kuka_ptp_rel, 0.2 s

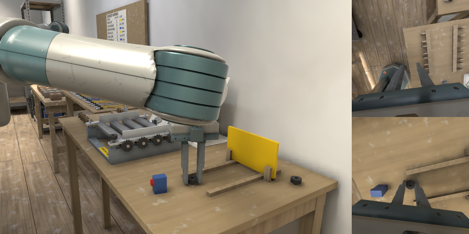R joints 72 70 -84 117 -100 83 -10, 491 -405 18, 0 0 -100, 85 -53 0, 28. L joints 101 76 -89 121 -82 98 -55, 464 433 194, 0 0 -100, 98 -18 0, 43. Torso joints 681. Base. Camera -27 -907 375, 65 72 -24, 74 -67 1

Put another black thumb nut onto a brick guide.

R: PTP_REL {A1 0.03, A2 0.03, A3 0.03, A4 0.10, A5 0.03, A6 0.06, A7 0.07}
R: GRIP(16.2)
